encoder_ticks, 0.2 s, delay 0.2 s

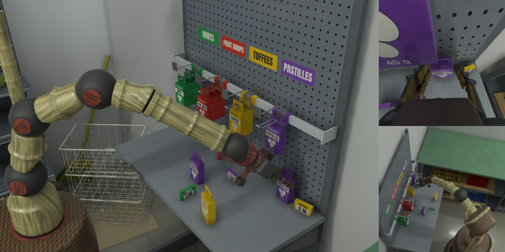R joints 3 17 40 65 53 29 -75, 851 70 91, 61 36 -71, 51 -86 0, 64. Torso joints 16. Base. Camera 604 -994 924, -4 86 -51, 100 3 -4
2080,2236,2503,2785,2655,2383,1197,64,16,0,0,2048

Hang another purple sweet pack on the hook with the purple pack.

2082,2230,2502,2788,2653,2386,1199,55,16,0,0,2048
